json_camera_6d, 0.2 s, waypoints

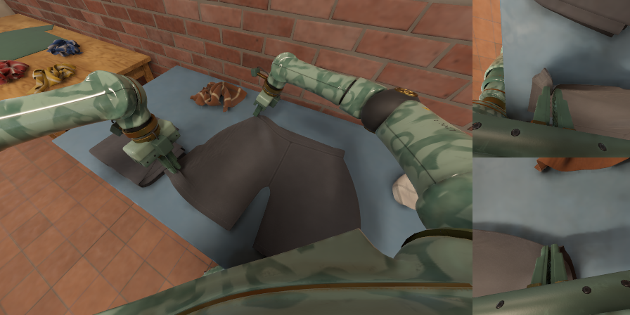R 86 -189 662, -29 41 86, 50 -71 50, 3. L -173 26 438, 20 66 73, 50 -71 50, 6. Base. Head -15 55. Camera 499, 0 -57 -82
{"right": {"position": [0.086, -0.189, 0.662], "rotation": [-0.816, -0.578, -0.004, 0.499, -0.707, 0.502], "gripper": 0.003}, "left": {"position": [-0.173, 0.026, 0.438], "rotation": [-0.839, -0.264, 0.475, 0.504, -0.706, 0.498], "gripper": 0.006}, "base": [0.000, 0.000, 0.000], "head": [-0.260, 0.960]}

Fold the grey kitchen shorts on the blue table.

{"right": {"position": [0.092, -0.195, 0.650], "rotation": [-0.810, -0.586, -0.020, 0.498, -0.706, 0.503], "gripper": 0.001}, "left": {"position": [-0.133, 0.026, 0.402], "rotation": [-0.832, -0.247, 0.497, 0.506, -0.705, 0.497], "gripper": 0.001}, "base": [0.000, 0.000, -0.001], "head": [-0.250, 0.959]}
